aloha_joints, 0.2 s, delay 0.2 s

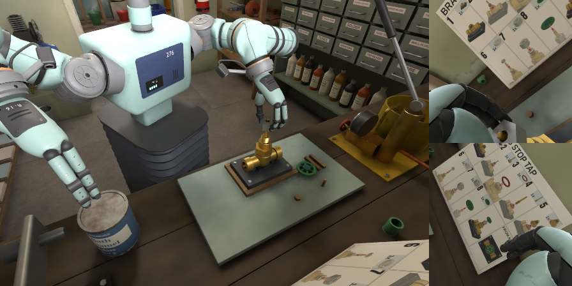R joints 39 137 -25 116 140 -58 31, 393 -407 294, 0 0 -100, 100 0 0, 81, tips 13 -10 103, 18 89 104, 3 90 105. L joints 90 35 -55 107 97 -120 111, 487 -7 198, 2 1 -100, -98 19 -2, 25, tips 13 -19 105, 20 -57 106, 5 -57 105. Torso joints 259. Base. Camera 679 -439 533, -49 58 -66, 77 63 -2
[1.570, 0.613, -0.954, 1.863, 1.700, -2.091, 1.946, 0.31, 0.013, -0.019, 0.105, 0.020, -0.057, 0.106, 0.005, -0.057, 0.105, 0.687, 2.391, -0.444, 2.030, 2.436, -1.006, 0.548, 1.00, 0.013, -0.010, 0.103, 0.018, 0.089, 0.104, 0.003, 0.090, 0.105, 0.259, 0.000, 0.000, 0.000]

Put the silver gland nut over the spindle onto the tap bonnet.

[1.580, 0.612, -0.971, 1.864, 1.707, -2.102, 1.985, 0.13, 0.015, -0.042, 0.098, 0.018, -0.046, 0.102, 0.005, -0.046, 0.100, 0.688, 2.391, -0.444, 2.030, 2.437, -1.006, 0.548, 1.00, 0.013, -0.010, 0.103, 0.018, 0.089, 0.104, 0.003, 0.090, 0.105, 0.259, 0.000, 0.000, 0.000]
